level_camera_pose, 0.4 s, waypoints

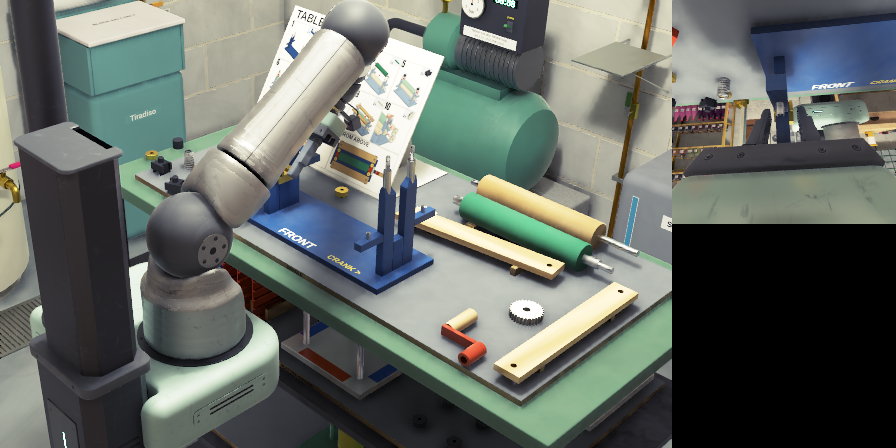R -73 802 1610, -51 70 -49, 70 1 -71, 37. Base. Camera 904, 1 50 87, 100 -2 0
R482701653449570451570501429037 B500500500

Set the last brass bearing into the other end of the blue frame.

R486687657449571451570501429037
